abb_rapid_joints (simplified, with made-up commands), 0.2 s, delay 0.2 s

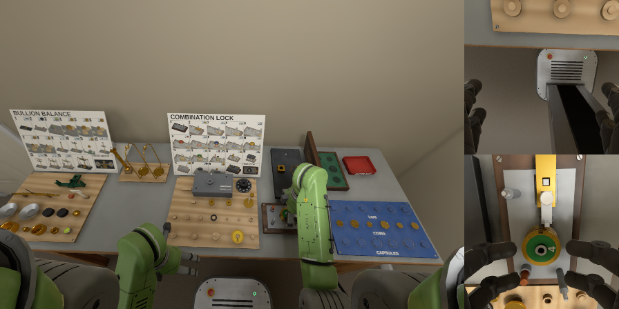R joints 3 -36 61 83 128 138 -54, 385 -211 76, 0 0 -100, -100 0 0, 47, tips 18 -31 130, 18 31 131, -18 31 131, -18 -31 130. L joints -6 -53 24 144 116 153 -149, 188 187 121, 0 0 -100, 0 -100 0, 126, tips 18 74 147, 18 -74 147, -18 -74 147, -18 74 147. Torso joints 788. Base. Camera 105 2 797, 61 1 -79, 2 -100 0
T_ROB_R: MoveAbsJ [2.5,-36.2,60.6,83.2,127.9,137.5,-54.4], v10, fine, tool0;
T_ROB_R: g_MoveTo 46.8;
T_ROB_R: Set_thumb [18.2,-31.4,130.5];
T_ROB_R: Set_index [18.4,31.4,130.8];
T_ROB_R: Set_middle [-18.4,31.4,130.6];
T_ROB_R: Set_ring [-18.4,-31.0,130.2];
T_ROB_L: MoveAbsJ [-5.5,-52.7,23.6,143.8,115.6,153.0,-148.8], v10, fine, tool0;
T_ROB_L: g_MoveTo 126.1;
T_ROB_L: Set_thumb [18.4,74.0,146.6];
T_ROB_L: Set_index [18.4,-74.1,146.5];
T_ROB_L: Set_middle [-18.4,-74.1,146.5];
T_ROB_L: Set_ring [-18.4,74.1,146.5];
Set_torso [787.6];
Set_base [0.0,0.0,0.0];

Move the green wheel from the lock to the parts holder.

T_ROB_R: MoveAbsJ [2.5,-33.5,53.9,83.3,132.8,130.5,-49.3], v150, fine, tool0;
T_ROB_R: g_MoveTo 40.3;
T_ROB_R: Set_thumb [18.2,-26.9,130.5];
T_ROB_R: Set_index [18.4,27.5,130.8];
T_ROB_R: Set_middle [-18.4,27.4,130.6];
T_ROB_R: Set_ring [-18.4,-27.5,130.2];
Set_base [-0.2,-0.1,0.0];
